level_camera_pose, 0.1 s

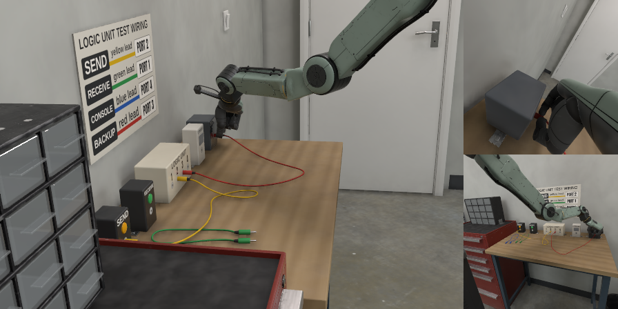R -59 543 1732, -22 98 5, 21 0 98, 0, tips 21 43 129, 24 67 132, 8 54 76, -13 52 67. Base. Camera 1438, -1 33 94, 100 4 0
R485636683478598505521500598000t500500500i500500500m500500500r500500500 B500500500

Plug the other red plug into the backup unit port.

Ri500501500m500500501
